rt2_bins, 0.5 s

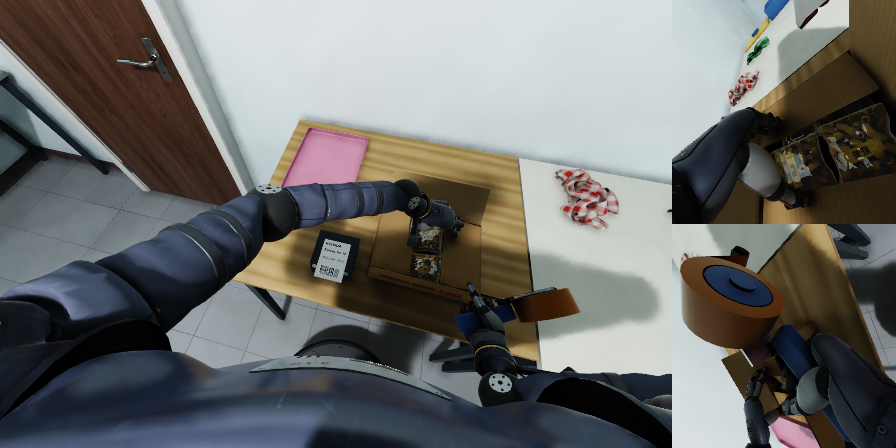R 322 -295 172, 99 11 3, 7 -40 -91, 0, tips -8 20 123, 19 32 84, 6 29 78, -8 24 74, -19 27 72. L 502 -225 88, 13 -9 -99, -7 99 -10, 96, tips 16 9 123, 21 -106 124, 4 -106 125, -13 -107 121, -28 -104 102. Base. Head 7 60. Camera 115 7 758, 50 6 -87, 12 -99 0

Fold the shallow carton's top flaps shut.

0 183 119 122 124 170 100 255 128 128 128 128 128 128 128 128 128 128 128 128 128 128 128 128 128 128 128 128 128 0 127 128 128 128 128 128 128 128 128 128 128 128 128 128 128 128 128 128 128 128
